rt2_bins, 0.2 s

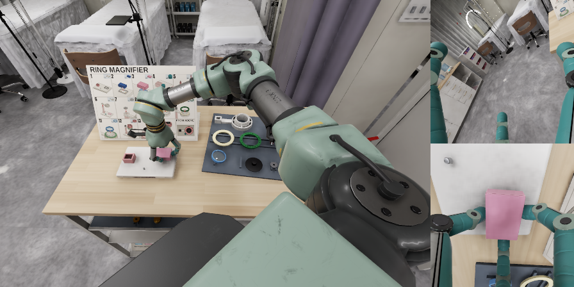R 555 -197 844, 5 -3 -100, 38 -92 4, 43, tips 0 -29 146, 29 16 145, -22 15 146. L 259 476 1121, 96 -27 -10, -28 -94 -19, 142, tips 0 82 147, 71 -41 147, -71 -41 147. Base. Head -40 49. Camera 84 -49 1425, 50 -42 -75, -64 -77 0

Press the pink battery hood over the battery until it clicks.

0 128 128 125 128 128 128 206 128 133 125 121 124 121 135 124 124 128 128 128 128 128 128 0 128 128 128 128 128 128 128 128 128 128 128 128 128 128
